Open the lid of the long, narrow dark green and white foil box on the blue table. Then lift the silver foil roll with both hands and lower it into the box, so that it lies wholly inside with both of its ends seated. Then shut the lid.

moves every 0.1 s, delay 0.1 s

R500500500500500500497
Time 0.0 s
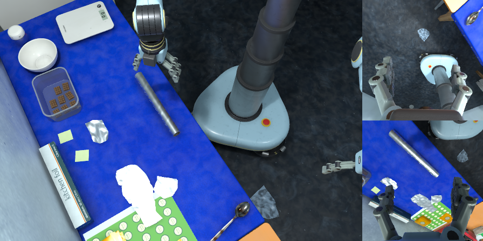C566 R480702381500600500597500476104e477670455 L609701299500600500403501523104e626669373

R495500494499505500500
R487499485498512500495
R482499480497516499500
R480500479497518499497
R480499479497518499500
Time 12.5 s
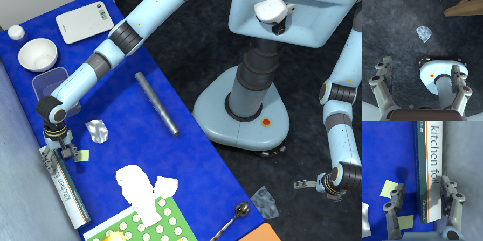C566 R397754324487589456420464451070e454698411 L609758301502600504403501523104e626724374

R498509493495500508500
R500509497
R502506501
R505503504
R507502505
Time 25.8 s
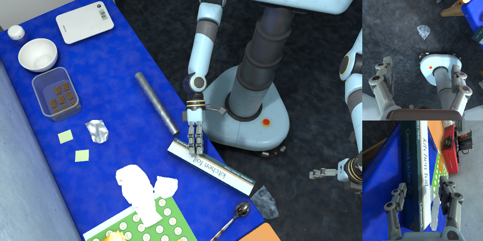C566 R512754336505542409475413458066e526696457 L609723302501600504403501523104e626687374

R500499502
hold
R500499500499500500500
hold
hold
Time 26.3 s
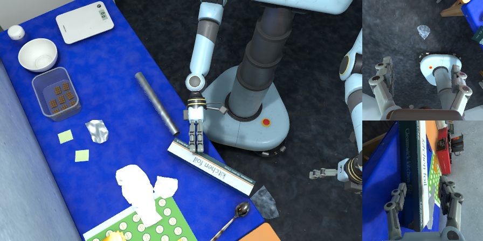C566 R512754337503535407479409465066e527696458 L609723302501600504403501523104e626687374

hold
R500499497
R499499494
R498499493500499501500
R498498494
R498495496
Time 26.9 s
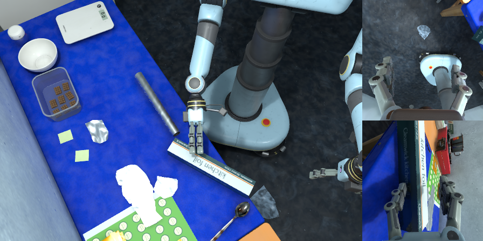C566 R512754335503535407479409465066e526696457 L609723302501600504403501523104e626687374

R499493499
R500491501
R501491501
R500489501
R500489501
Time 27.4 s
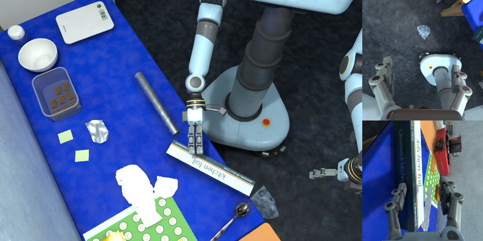C566 R512750334503535407480409465066e526696457 L609723302501600504403501523104e626687374

R500488500
R500487498
R499486497
R498487496
R497488495501500500500
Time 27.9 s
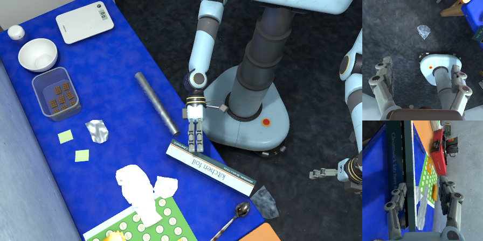C566 R512744334503535407480409465066e527696459 L609723302501600504403501523104e626687374

R497490495
R498496497
R499503499
R498505497
R496502494500500499500
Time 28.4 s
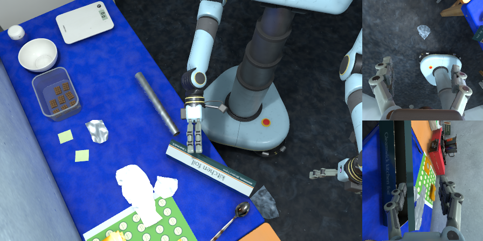C566 R510741332503536407480409464065e526696458 L609723302501600504403501523104e626687374

R496496492502500498500
R496491492505500497500
R495490491507500496500
R494492490508500496500
R493493489508500496500
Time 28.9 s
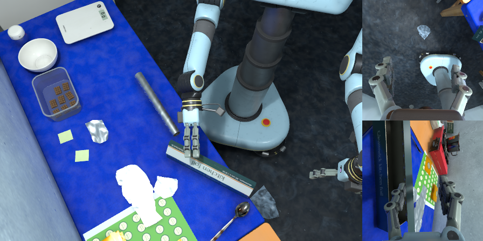C566 R508739328505542409476412458066e523697454 L609723302501600504403501523104e626687374

R493495489508500496500
R494496490507500496500
R494497491506500497500
R495497491503500498500
R495497492
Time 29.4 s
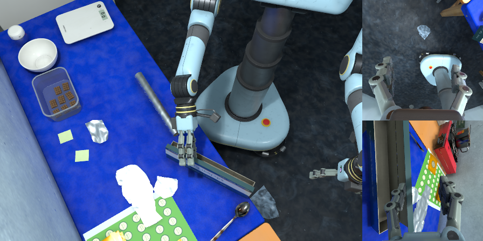C566 R505737322509553416470421447066e518698447 L609723302502600504403501523104e626687374

R497499496
hold
hold
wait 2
R503501505 L494504502500507503496
R506502511 L489509504500514505492
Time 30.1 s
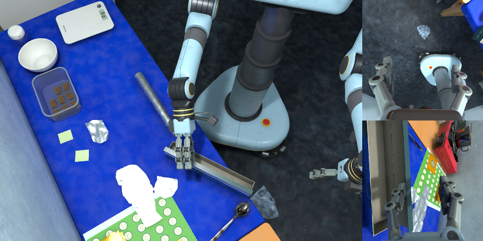C566 R503736320509553416469421447066e517698444 L609723302501600504403501523104e626687374

R508501515 L487511506501517506500
R508499517 L487510505501517507496
R508498520 L487510505500517507500
R508499524501501500500 L486510505499517507496
R501501529503503499500 L486509506500517507500
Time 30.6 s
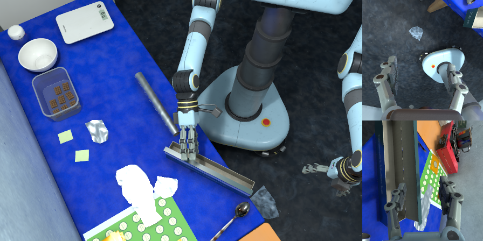C566 R507736328509553416469421447066e521697452 L603729304492599506414490551092e625688376

R493503532506505497500 L486509507500516507496
R486505533508506496500 L486509507499516507500
R481506533508507496497 L486509507498516507495
R478507533508508496500 L486508506498516508500
R477508534509508496497 L486508507498516508496
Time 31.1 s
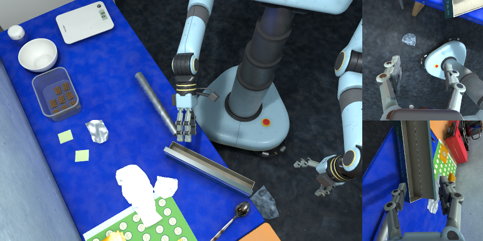C566 R503738345504562421460429442065e518695466 L595734307482598509436481575080e624689379

R477508534509508496500 L486509507498516508500
R477508534509508496500 L485509508498516508495
R477508533509508496500 L486508508497515509500
R477508533509508496500 L486507508497515509495
R478507534509508496497 L486507508496515509500
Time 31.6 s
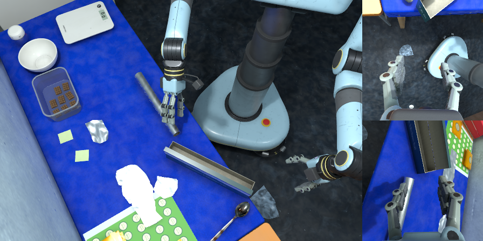C566 R491742363499574432447442438062e502688479 L587739311470595513465477591071e623690381

R478507534509508496500 L485507508496515509496
R478507534509507497500 L485507509496515509500
R478507533509507497500 L485506508495515509495
R478508533509508496500 L485506509495514510500
R478508534509508496497 L486506509494514510497
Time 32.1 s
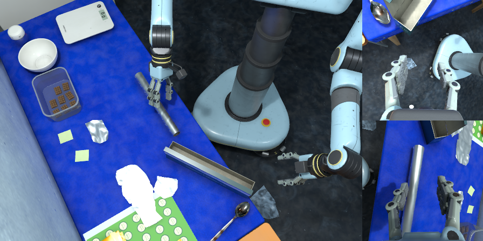C566 R479745381496584445434457438059e484676488 L579743315459590516496480598058e622691383

R478507535509508496500 L486505509494514510500
R478506534509508496500 L485505508494513510500
R479507533509507496500 L485505509494513510500
R479507533509507496500 L486505509493513510500
R481506530508507497500 L486504509492513510500
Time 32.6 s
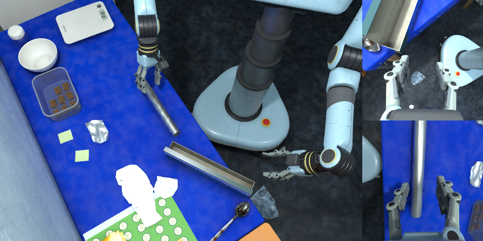C566 R468749399497592460423473443056e465659491 L571746320448583519524493597055e621691386

R483505527507506497497 L486504509492512511500
R486504523506505498500 L486504509492511511500
R488503519505504498500 L487503508492511510500
R493502511 L491502506495507506500
L497500502498502502500
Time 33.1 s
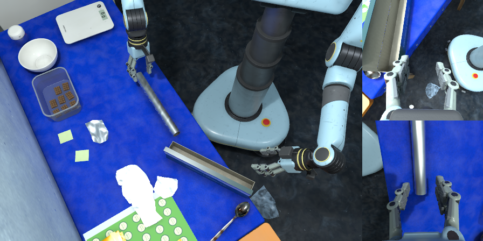C566 R459752413498596472416483449053e454645489 L563748325437575521545513588055e621692389

hold
hold
hold
hold
R501508499
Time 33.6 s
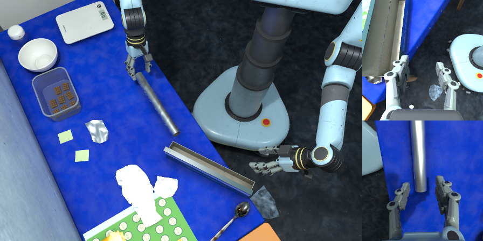C566 R459752414498596473415484449053e453645489 L563748325436574521547516587055e620692389

R502517497
R502520497
R501519498501500500500
R501518499 L500500500
R501515500500500500500
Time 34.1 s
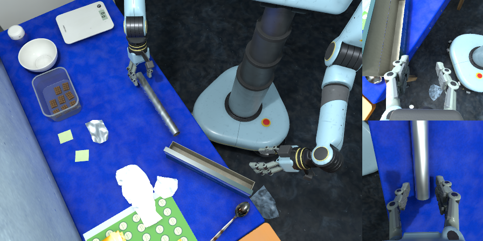C566 R459761413498596473415485449053e464657491 L563748325436574521546516587055e620692389

R500508501
R500502500
R500501500
hold
R500501500500500500470
hold
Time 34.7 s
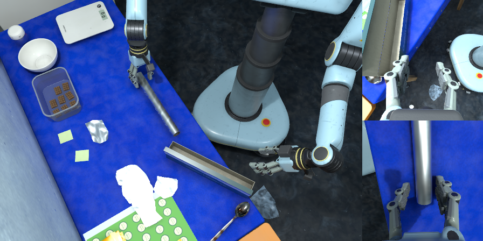C566 R459764413499596473415485449053e468662491 L563749325436574521546516587055e620692389

hold
hold
hold
hold
hold
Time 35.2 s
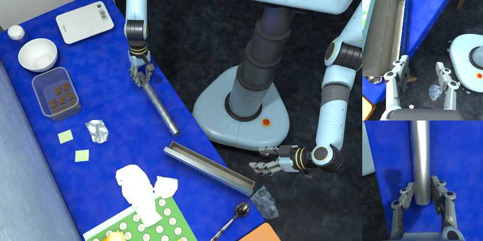C566 R459764413499596473415485449032e468662491 L563749325436574521546516587055e620692389

hold
R504500495500498500500
R508500489500497501500
R512500485501496501500
R515500483501495500500
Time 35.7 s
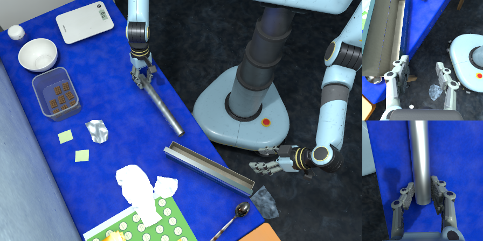C566 R461764410499596474417484447031e469664490 L563749325436574521546516587055e620692389

R517500480500494500500
R519500478500494500500
R521500475499493500500
R523500472499493500500
R525500470500492499500
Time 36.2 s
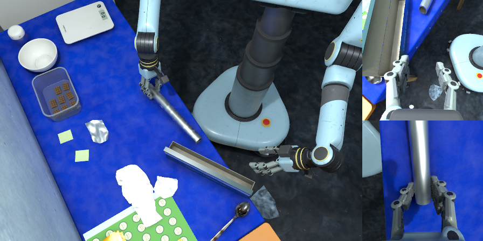C566 R471764398501597475424485437031e479676485 L563749325436574521546516587055e620692389

R526500469500492499500
R526500468499492500500
R527500469499492500500
R527500469499492499500
R526500468499492499500
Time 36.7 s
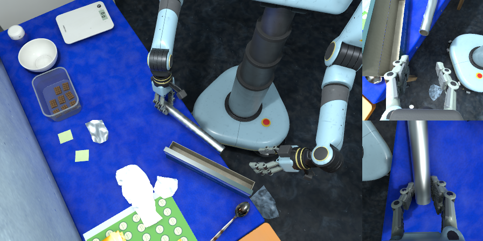C566 R485765382505597475434485426031e495689472 L563749325436574521546516587055e620692389

R527499468499492500500
R527499468499492500500
R526499469500492500500
R524499471500493499500
R522499475499494499500
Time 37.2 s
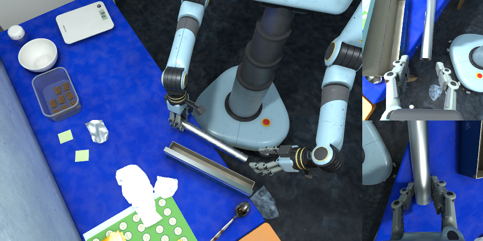C566 R499765365509597477446485417031e511696456 L563749325436574521546516587055e620692389

R519499479499494499500
R515499482499495500500
R511499486499497500500
R507499493
R503499498
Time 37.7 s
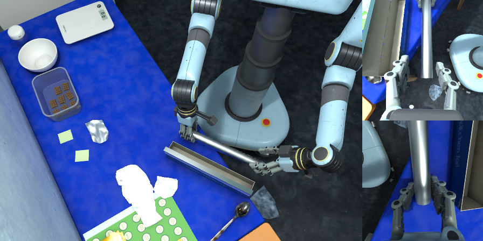C566 R507765355511597477454485413031e519698444 L563749325436574521546516587055e620692389

hold
hold
L503507500500500500497
L505515500500499500500
L506518500
L505517499500499501500
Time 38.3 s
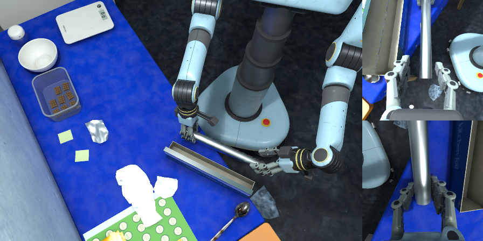C566 R508765355511597477453484413031e520698444 L564752325436574521546515587052e621692388

L504517499
L503518500
L502516500
L501513501
L500508501
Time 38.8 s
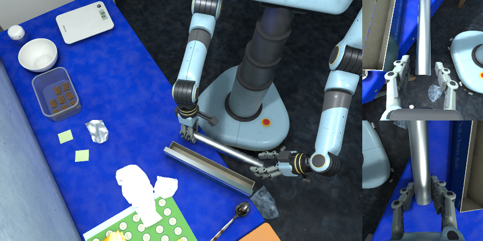C566 R508765355511597477453484413031e520698444 L565761325435573520545516588052e623691385

hold
L500499500
L500499500500500499471
hold
hold
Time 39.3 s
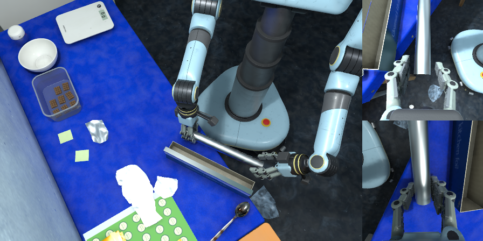C566 R508765355511597477453484413031e520698444 L566763325436574520545516588050e622691384

hold
hold
hold
hold
hold
R500489500 L500490500
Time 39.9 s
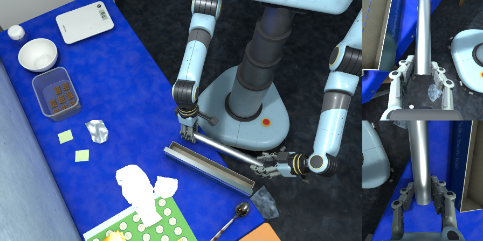C566 R508765355511597477453484413031e520698444 L565763325436574520545515588033e622691384

R500478500 L500479500
R499470499 L499470499
R497467497 L498467496499500501500
R492472491496500501500 L493472490496500503500
R488481486493500504500 L489481485493500504500
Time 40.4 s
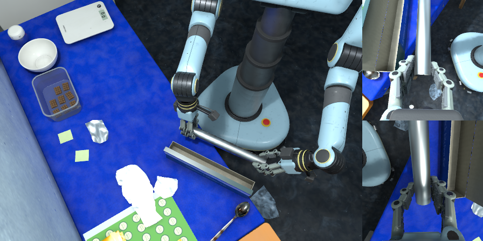C566 R507751353511596475454483413031e520698444 L565750324435574519545517588033e622692388

R487490484491501505500 L487489482491501505500
R487496485491501505500 L487495483491501505500
R488499486492501504500 L488498485492500504500
R489499488493501504500 L489499486493500503500
R491499490494501504500 L491499488494500503500
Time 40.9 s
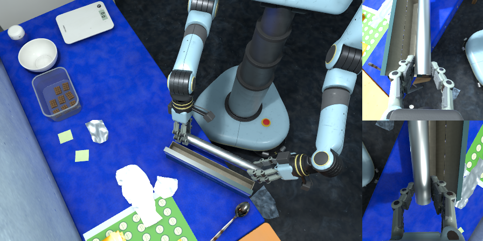C566 R500748345504592461454467417031e517698444 L558746315430570509544533583033e620691386

R493499492496501503500 L493499491495500503500
R496499495498500502500 L497499495
R498500499499500501500
hold
R500500501
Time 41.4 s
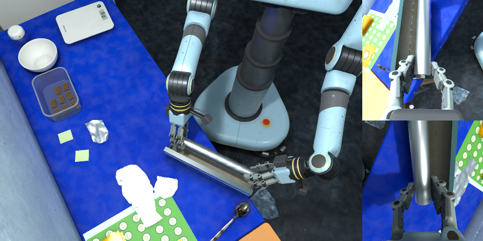C566 R498748342501590456455461419031e516698444 L555746312427569506543539581033e619690383

hold
R499502498 L499502497
R497504495 L498504494
R497506493 L497506493
R497506493 L497506493
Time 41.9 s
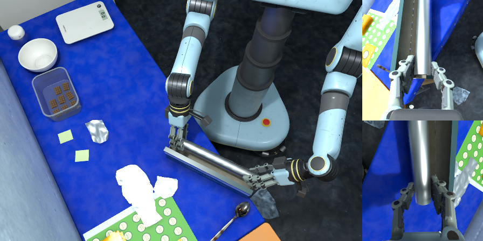C566 R497749341501590457455461419031e515698443 L554748310427568506543539581033e618689382

R497505494 L498505494
R498504495 L498504494500500500500
R499503497 L499503496
L500501498501500500510
R500499500501500500500
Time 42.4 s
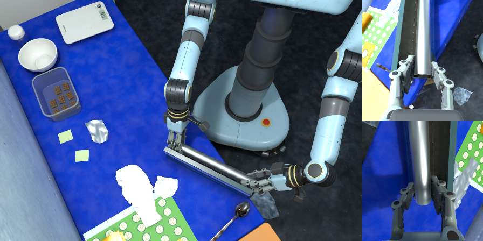C566 R496752338501590457455462419031e514698440 L553750307427568506544539581033e617687377

hold
L500500501
R500499501499500500500 L501498501
L507493501
L514487502500500500506
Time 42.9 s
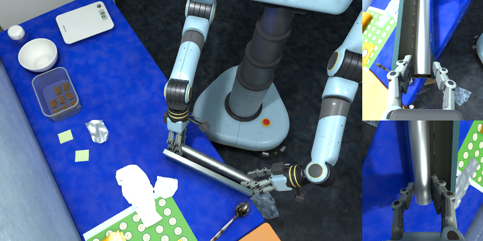C566 R496752338500590457455462419031e514698440 L554750307427568506543539581043e618686376

R500499500500502500500 L518484503
R500500499501504501500 L519482504500500500515
R501500499502504503500 L521479506
R501499500502503503500 L523477507500500500511
R501498500502502504500 L523477507
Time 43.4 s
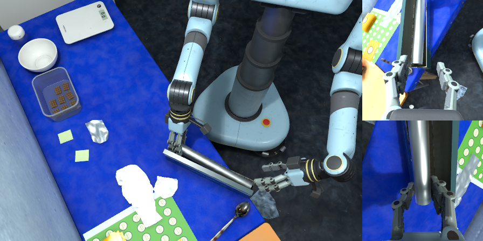C566 R496752338495591459452462421031e517698438 L564740310428569506543539582060e624691382

R501499499502501504500 L519481506
R502499498502500504500 L511489504
R504500498502500504500 L504496502
R503500499502500503500
R502500499502500503500
